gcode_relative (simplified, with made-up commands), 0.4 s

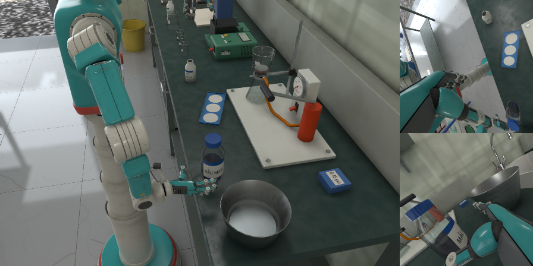R 248 -263 84, 71 71 0, 71 -71 0, 63, tips 10 -24 69, 14 87 72, 2 88 71, -8 88 69, -21 83 54. L 322 67 386, 10 -57 -82, 62 -61 50, 63, tips 10 8 81, 14 -69 82, 3 -70 83, -8 -70 80, -19 -69 68. Camera 129 -867 741, 15 75 -65, 98 -20 0

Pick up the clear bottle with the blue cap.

T1 G91 G1 X22.3 Y24.6 Z-14.1
